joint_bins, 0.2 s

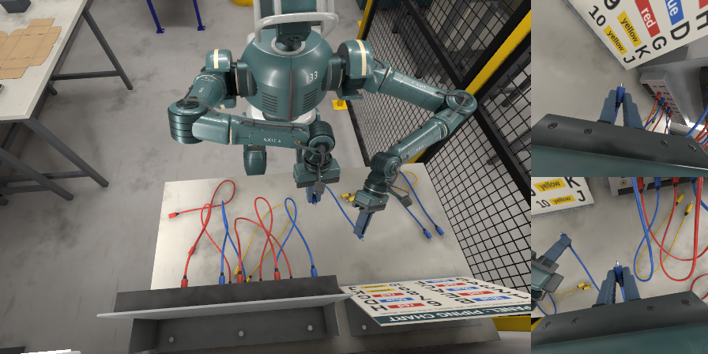R joints 114 10 -98 96 99 -81 80, 442 35 208, 26 2 -97, 8 -100 0, 14. L joints 84 60 -92 120 51 -51 104, 521 173 120, 65 -30 -69, 28 -76 59, 14. Torso joints 383. Base. Camera 750 -108 887, -49 1 -87, 7 100 -2

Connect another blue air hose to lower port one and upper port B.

130 145 130 123 130 120 110 1 129 113 135 113 154 151 102 0 128 128 128 128
